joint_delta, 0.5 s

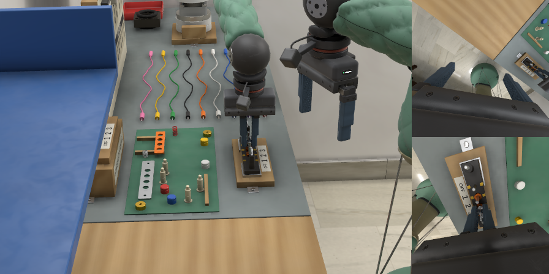R joints 125 40 -120 126 -71 71 9, 598 -113 54, 0 0 -100, 92 -39 0, 12. L joints 120 52 -92 115 -65 102 -115, 631 225 265, 0 0 -100, 0 -100 0, 110. Torso joints 457. Camera 1232 1108 790, -35 -81 -47, -91 41 -2

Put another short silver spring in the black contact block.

R498500500500498500500515
